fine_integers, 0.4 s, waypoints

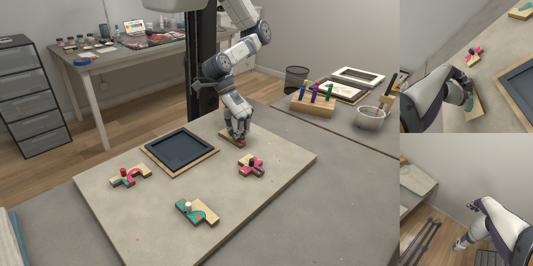R 558 29 578, 0 0 -100, 100 0 0, 96, tips 15 -12 123, 21 106 124, 4 106 125, -13 107 122, -28 104 102. L 194 504 52, 0 0 -100, 0 -100 0, 7, tips 15 -35 124, 24 -56 125, 6 -56 125, -10 -41 63, -21 -39 57. Camera 702 919 509, -54 -62 -57, -75 66 -2
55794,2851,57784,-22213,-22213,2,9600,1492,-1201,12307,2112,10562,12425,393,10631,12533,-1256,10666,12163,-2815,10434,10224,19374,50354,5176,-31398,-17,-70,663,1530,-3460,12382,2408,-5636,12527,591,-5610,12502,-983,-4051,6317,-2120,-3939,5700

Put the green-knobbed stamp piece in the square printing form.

55799,2858,57785,-22217,-22212,3,9600,1492,-1200,12307,2113,10562,12425,393,10631,12533,-1256,10666,12164,-2815,10434,10224,20048,50053,7101,-31399,-17,-72,0,1624,-4554,12046,2240,-4993,12330,544,-5022,12230,-980,-4050,5927,-2088,-3994,5369
